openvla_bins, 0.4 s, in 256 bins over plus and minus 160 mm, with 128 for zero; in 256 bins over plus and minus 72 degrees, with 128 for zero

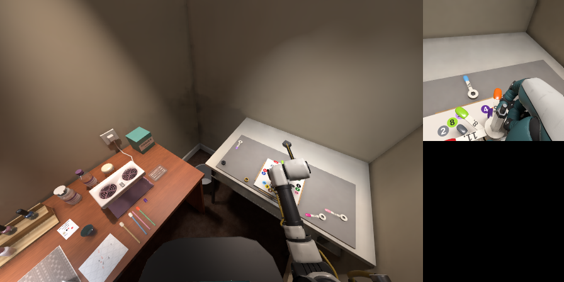R 381 136 706, -11 34 94, 97 -15 17, 22, tips 17 21 106, 17 73 107, 6 43 72, -10 41 62, -21 39 58. Base. Camera 1516, 0 -70 -71

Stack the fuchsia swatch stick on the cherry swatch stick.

133 125 95 128 129 127 57 128 128 128 128 127 128 128 128 129 128 128 129 128 128 128 128 128 128
